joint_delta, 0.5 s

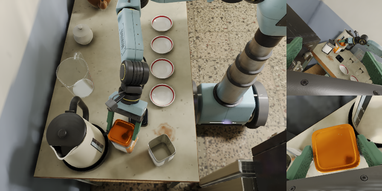R joints 96 92 -103 99 -115 50 39, 461 -598 1016, 60 -22 -77, -36 -93 -1, 81. L joints 32 35 -10 144 -108 59 31, 364 79 1233, 47 -88 -7, -80 -45 40, 110. Torso joints 318. Camera 667 -494 1711, -43 -5 -90, -3 100 -4

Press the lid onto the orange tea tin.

R493498495498494489507490
